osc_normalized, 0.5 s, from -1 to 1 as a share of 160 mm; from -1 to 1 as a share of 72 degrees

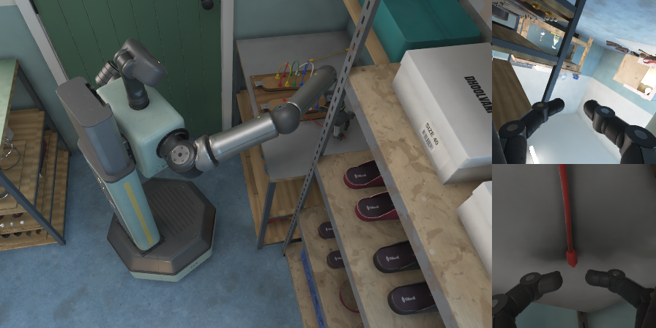R 715 -426 810, 21 -35 -91, 94 33 9, 23, tips 0 -21 129, 23 102 130, 0 19 131, -23 103 129. L -82 306 407, -99 -9 -7, 11 -95 -30, 21, tips 0 20 145, 23 -101 130, 0 -19 147, -23 -102 129. Base. Camera -275 -877 2089, 38 39 -84, 76 -65 4

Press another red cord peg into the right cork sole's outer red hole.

[0.000, 0.011, -0.037, 0.000, 0.001, 0.007, 0.65, 0.000, 0.000, 0.000, 0.000, 0.000, 0.000, 0.000, 0.000, 0.000, 0.000, 0.000, 0.000, 0.000, 0.000, 0.000, 0.000, 0.000, 0.000, 0.67, 0.000, 0.000, 0.000, 0.000, 0.000, 0.000, 0.000, 0.000, 0.000, 0.000, 0.000, 0.000, 0.000, 0.000, 0.000]
